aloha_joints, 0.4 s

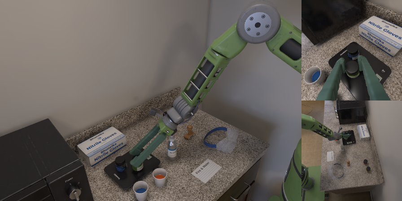R joints -27 49 105 121 24 33, 672 432 84, 36 58 -73, 85 -53 0, 41. Torso joints 130. Camera 58 807 783, 68 -53 -50, -64 -77 -5
[-0.471, 0.862, 1.828, 2.109, 0.420, 0.579, 0.30, 0.130]

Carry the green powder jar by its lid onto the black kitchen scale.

[-0.472, 0.865, 1.827, 2.112, 0.420, 0.576, 0.50, 0.130]
